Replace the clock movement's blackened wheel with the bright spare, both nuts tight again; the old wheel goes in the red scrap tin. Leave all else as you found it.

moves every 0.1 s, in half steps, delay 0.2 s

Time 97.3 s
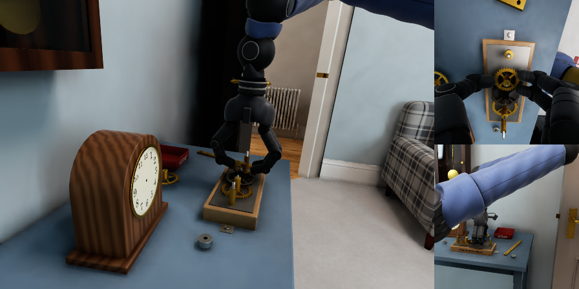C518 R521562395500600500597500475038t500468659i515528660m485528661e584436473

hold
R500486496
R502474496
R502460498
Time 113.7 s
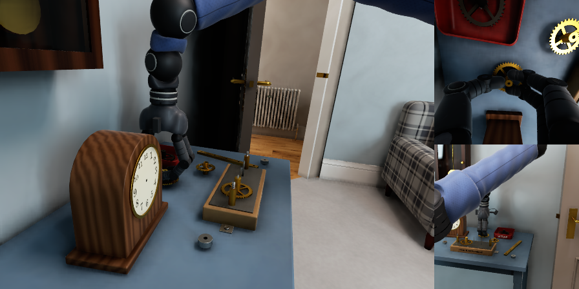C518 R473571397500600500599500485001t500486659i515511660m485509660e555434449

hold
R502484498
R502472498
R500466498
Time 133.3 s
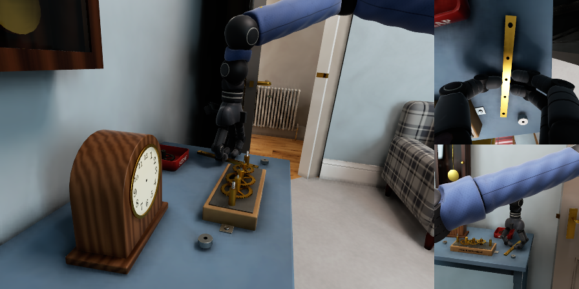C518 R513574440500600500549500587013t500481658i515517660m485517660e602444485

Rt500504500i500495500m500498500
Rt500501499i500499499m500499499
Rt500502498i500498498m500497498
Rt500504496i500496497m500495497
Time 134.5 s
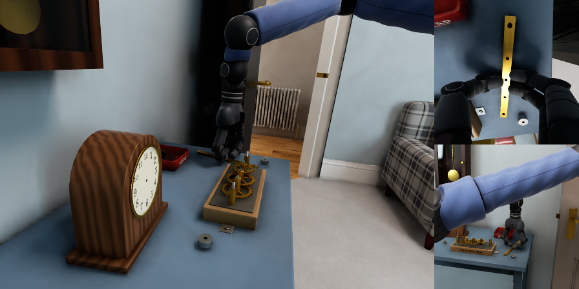C518 R513574440500600500549500587009t500483659i515514660m485514661e602444485

R500476498
R500470498
R502470498
R502480496
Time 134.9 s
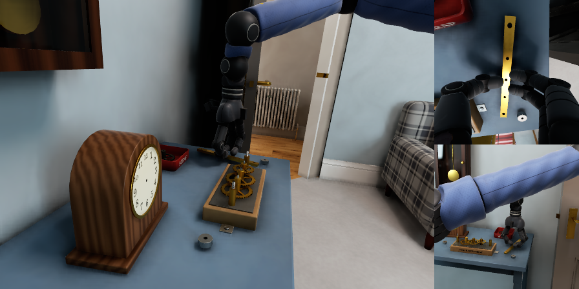C518 R513571440500600500549500587009t500483659i515514660m485514661e603442485

R500492496
R500496498
hold
R502492498500502500500
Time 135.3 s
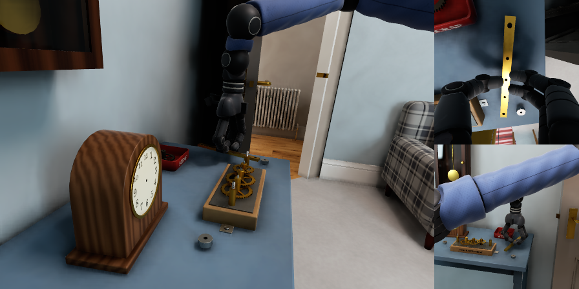C518 R513567440500600500549500587009t500483659i515514660m485514661e604441484

R502474496500506500500
R501454490500512500500
R503436474500532500500e505472491
R505426453500550500500
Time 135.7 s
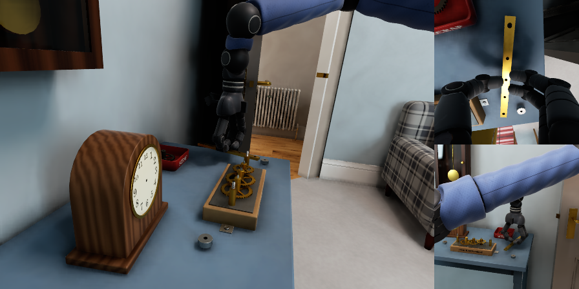C518 R513565440500600500551500586009t500483659i515514660m485514661e604440484

R506436429502560500500
R508458411500564498500
R509480402500564498500e462492482
R511492400500564500500e457494479
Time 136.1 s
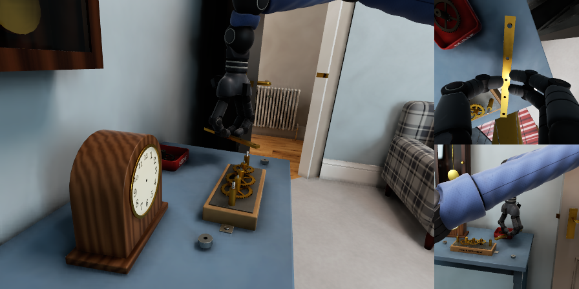C518 R514552430499600500576500565009t500483659i515514660m485514661e604433482

R511496396498564500500e453498477
R511496398498564500500e451496473
R511496400498564500500e449470459
R512498404498560500500e451470457
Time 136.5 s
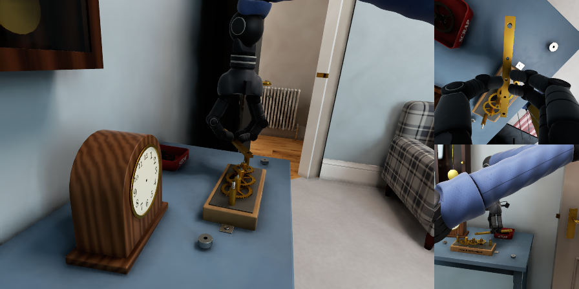C518 R516550409500600500598500521009t500483659i515514660m485514661e594431476

R509496419498542500500e458486468
R505502439498524498500e468502481
R504506467498510498500
R502510486
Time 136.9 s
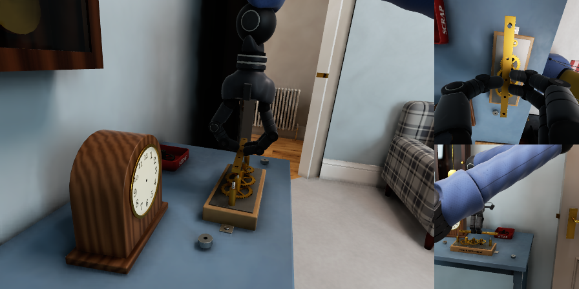C518 R518549389500600500598501480009t500483659i515514660m485514661e583425467

R501506494
hold
hold
hold
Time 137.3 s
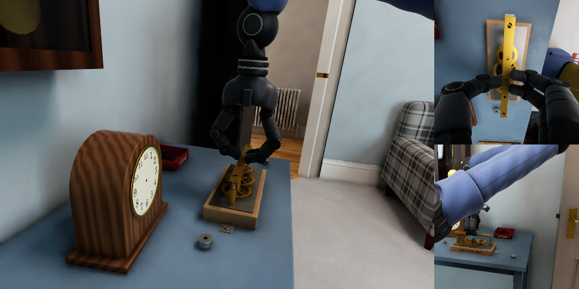C518 R519552385500600500597500476009t500483659i515514660m485514661e579427466

hold
R500498500
hold
R500502498
R502504498
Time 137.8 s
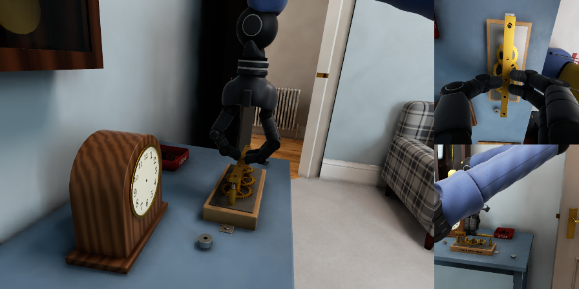C518 R518552385500600499597499476009t500483659i515514660m485514661e579427466

R502506498
R502506498502502502500
R502508496
R500506496500500500500
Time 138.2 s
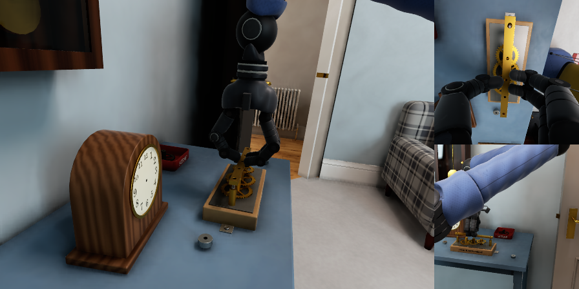C518 R518554385500600500597500476009t500483659i515514660m485514661e579428466

R500506498
R500506500
R502502498
hold
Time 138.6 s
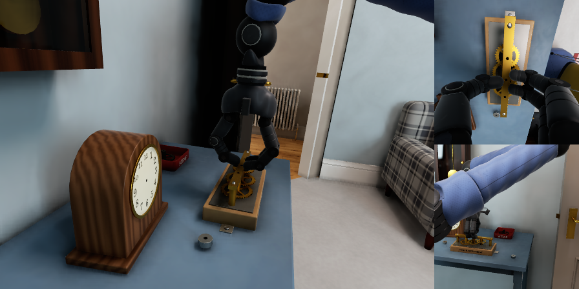C518 R518556385500600500597500475009t500483659i515514660m485514661e578429466

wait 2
R500498498t500503498i500498499m500497499
Rt500499500i500499500m500499500
R502498498t500498500i500502500m500502500
Rt500497500i500503500m500503500
Rt500495500i500506500m500507500
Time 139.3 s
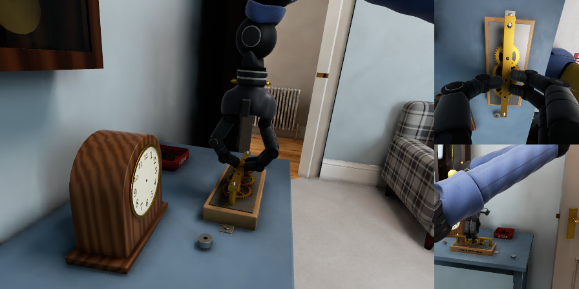C518 R518556385500600500597500475009t500483659i515514660m485514661e577430466

Rt500495500i500507500m500508500
hold
hold
Rm500501499
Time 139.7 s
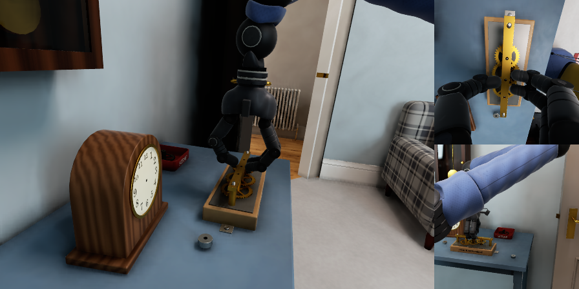C518 R518556385500600500597500475019t500478659i515519660m485519661e578430466

hold
R502484500t500496500i500504500m500504500
R502462502m500504500
R513454523500492500500e542476516
